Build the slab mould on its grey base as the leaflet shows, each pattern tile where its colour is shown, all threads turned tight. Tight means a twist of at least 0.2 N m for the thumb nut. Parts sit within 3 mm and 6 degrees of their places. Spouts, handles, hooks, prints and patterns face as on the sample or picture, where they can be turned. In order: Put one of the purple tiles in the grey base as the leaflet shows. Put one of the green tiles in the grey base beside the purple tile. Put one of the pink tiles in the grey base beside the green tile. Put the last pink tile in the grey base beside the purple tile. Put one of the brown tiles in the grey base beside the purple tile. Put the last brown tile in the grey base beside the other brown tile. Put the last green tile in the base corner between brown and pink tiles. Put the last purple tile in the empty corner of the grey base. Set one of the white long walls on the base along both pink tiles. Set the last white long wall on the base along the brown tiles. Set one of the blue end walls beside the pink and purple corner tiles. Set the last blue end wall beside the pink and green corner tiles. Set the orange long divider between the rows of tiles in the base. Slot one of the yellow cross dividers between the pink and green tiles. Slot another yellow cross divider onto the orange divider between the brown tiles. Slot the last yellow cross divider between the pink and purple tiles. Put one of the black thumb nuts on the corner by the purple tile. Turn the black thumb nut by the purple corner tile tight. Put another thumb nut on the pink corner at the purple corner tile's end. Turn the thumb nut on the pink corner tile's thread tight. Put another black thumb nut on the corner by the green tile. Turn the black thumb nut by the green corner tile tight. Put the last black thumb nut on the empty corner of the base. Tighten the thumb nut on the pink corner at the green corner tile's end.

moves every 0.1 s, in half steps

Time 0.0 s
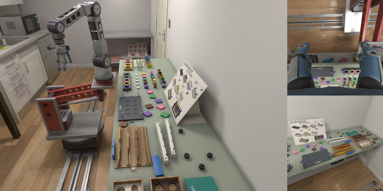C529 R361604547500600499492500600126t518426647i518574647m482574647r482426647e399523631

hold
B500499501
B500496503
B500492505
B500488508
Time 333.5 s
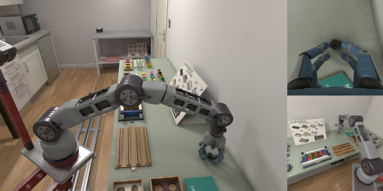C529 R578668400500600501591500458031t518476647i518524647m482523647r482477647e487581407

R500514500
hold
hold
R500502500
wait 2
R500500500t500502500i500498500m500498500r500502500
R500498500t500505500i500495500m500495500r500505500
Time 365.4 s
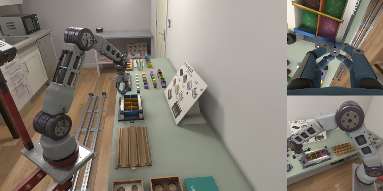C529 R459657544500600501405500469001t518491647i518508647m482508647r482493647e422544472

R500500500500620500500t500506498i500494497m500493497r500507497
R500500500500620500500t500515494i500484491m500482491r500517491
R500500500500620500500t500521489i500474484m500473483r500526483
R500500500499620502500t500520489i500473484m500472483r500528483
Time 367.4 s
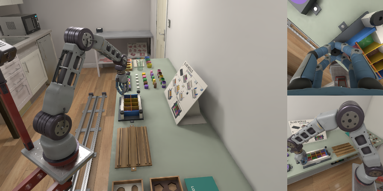C529 R460657544501600501576500435000t519495646i518505646m482506646r482498645e422544472

R497498501500620500500i500474484
R497498501500620500500r500524485
R498498499500620500500t499519489
R498496499500614500500
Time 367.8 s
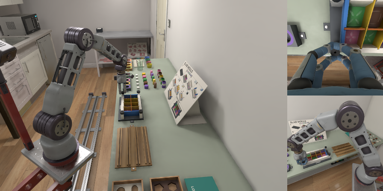C529 R460657544501600501503501400000t519493647i518500644m482507647r482501643e422544472

R498496499500576500500m500470482
Ri500480487r500520487
hold
hold
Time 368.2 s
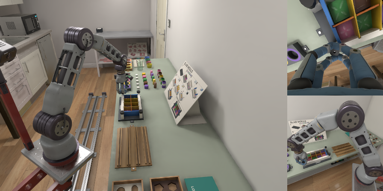C529 R459657543501600500470501405000t519492647i518499643m482510648r482502643e422544472

R499498502500498500500t500519489i500484489m500471483r500516489
R499498502500486500500t500506495i500499497m500487492r500501497
R499498502500452500500t500491499i500517503m500506498r500482503
R499498502502414501500t499486500i500523504m500513499r500476504
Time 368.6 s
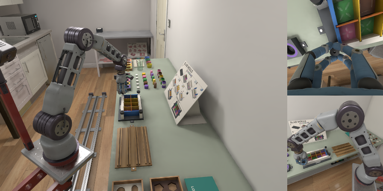C529 R459657544501600500491501400001t519487646i518505643m482512646r482496643e422544472

R499496502502392501500i500525505r500476505
R500500500500388500500i500521502r500484502
R500500500500388500500i500507501r500494501
R500500500500388500500i500499500r500499500
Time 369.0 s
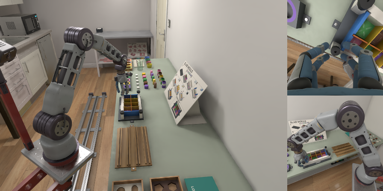C529 R459657544500600501564501423033t518477647i518527647m482523647r482476647e422544472

R500500500500388500500r500501500
R500500500500390500500
R500500500500390500500
R501500498500388500500i500499500
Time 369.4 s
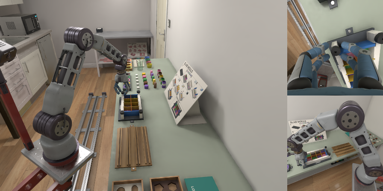C529 R459656544500600501599500489030t518477647i518524647m482523647r482477647e422544472

R500500500500388500500
R501500498502392501500
R506500494502416501500
R510500485500442500500
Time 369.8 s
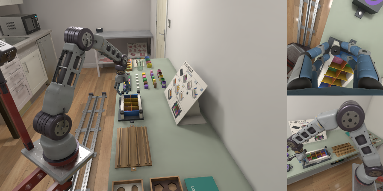C529 R460656543500600501585500553030t518477647i518523647m482523647r482477647e422544472

R514500483500460500500
R515500485500466500500
R511500492500478500500
R504500497
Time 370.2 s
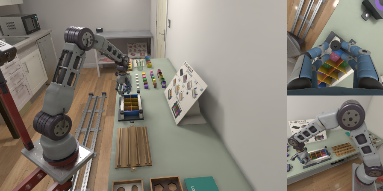C529 R462657540500600501573500569030t518477647i518523647m482523647r482477647e423543470

hold
hold
Rt500504500i500496500m500496500r500504500
Rt500506500i500495500m500495500r500505500
Rt500506500i500494500m500495500r500505500
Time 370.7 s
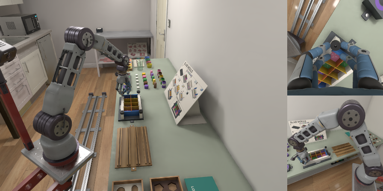C529 R462657540500600501573500569024t518481647i518521647m482520647r482480647e423543470

Rt500506500i500500499m500494500r500505500
Rt500501499i500500499m500495500r500505500
Rm500494500r500505500
Rm500494500r500505500
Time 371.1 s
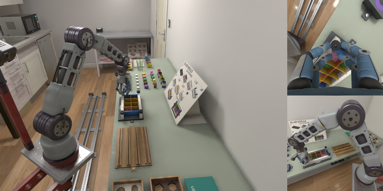C529 R462657540500600501573500569024t518482647i518522647m482513647r482486647e423543470

Rm500494500r500505500
Rm500494500r500505500
Rm500494500r500506500
Rr500506500
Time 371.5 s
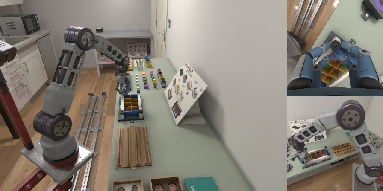C529 R462657540500600501573500569024t518482647i518522647m482507647r482491647e423543470

Ri500498500m500498499r500502499
Rt500513495i500482493m500483490r500516491
Rt500524489i500466484m500468479r500531480
Rt500530483i500458475m500461469r500539470
Rm500462470r500538471
R498498499500510500500t500529484
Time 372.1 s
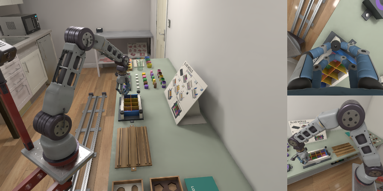C529 R462657540500600501573500568019t518484646i518520646m482504645r482495645e423543471

R497498496500524500500m500462471
R496498495500536500500
R496498495500542500500
R495498497500544500500
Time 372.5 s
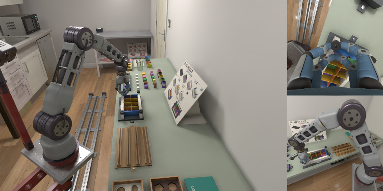C529 R461657540500600501588500548019t517485646i518520646m482504645r482495645e423543470

R495498497500544500500
R495498497500544500500
R495498497500544500500
R495498497500536500500
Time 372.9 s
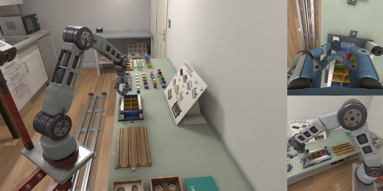C529 R460657539500600501598500521019t517484646i518520646m482504645r482495645e422542470

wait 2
R501498498
hold
R501498498500506500500
R498498499500520500500t502529484i499458476
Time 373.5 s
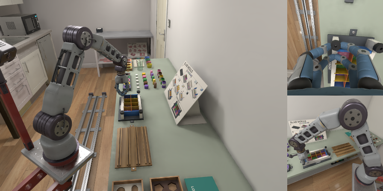C529 R460657539500600501599500517019t516484646i518520646m482504645r482495645e422542470

R496498498500532500500i499459476
R496498498500526500500i498458476
Ri498459476
Ri498458476
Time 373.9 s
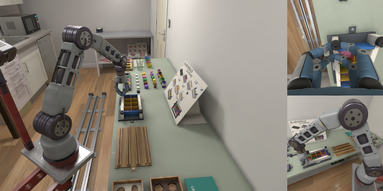C529 R459657539500600501600500503019t516484646i518520646m482504645r482495645e421542469

Ri498458476
Ri498458476
Rt501515494i499477491m500479488r500521489
R501496498t500501500i500499500m500499500r500501500
Rt500499500i500501500m500501500r500499500
hold
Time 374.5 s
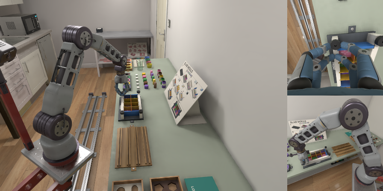C529 R459656539500600501600500502024t516482647i518522647m482506646r482492646e421542469

Rt500500499m500500499r500500499
Rt500500499i500500499r500500499
Rt501496500i500504500m500504500r500496500
R500498500t502491500i500509500m500512500r500488500
R500492500t502488500i500512500m500519501r500482501
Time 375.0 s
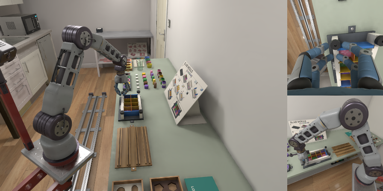C529 R459656539500600501600500502036t518475646i518528646m482513646r482485646e421542469

R500482500t501488500i500512500m500521501r500481501
R500470500t500489500i500511500m500518500r500483500
R500458500t500490500i500511500m500515500r500486500
R506442489t500494500i500507500
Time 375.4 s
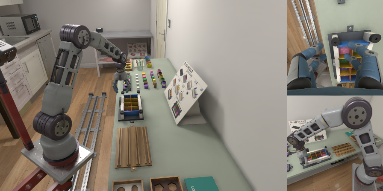C529 R459649539500600501600500502064t518461646i518541646m482535646r482465646e420540467

R518424476t500498500i500502500
R533422452t500501500
R546436432t500502500i500498500
R556452419i500497500
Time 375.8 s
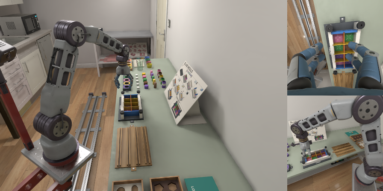C529 R467635528500600501600500502064t518461646i518541646m482538647r482462646e419535457

R560456416i500497500
R553462424i500497500
R542470441
R525482463
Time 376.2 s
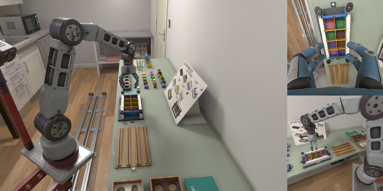C529 R476628514500600501600500502061t518462646i518539646m482538647r482462646e419531447

R510492485500500500500
R502498496
hold
hold
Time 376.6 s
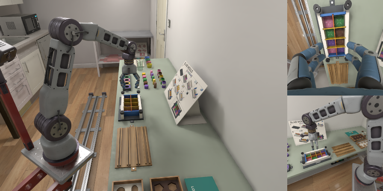C529 R477627513500600501600500502060t518462646i518538646m482538647r482462646e419531446

hold
hold
hold
hold
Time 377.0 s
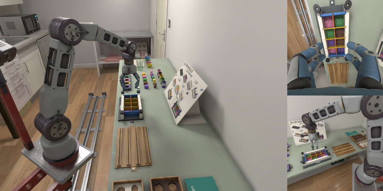C529 R477627513500600501600500502060t518462646i518538646m482538647r482462646e419531446

done
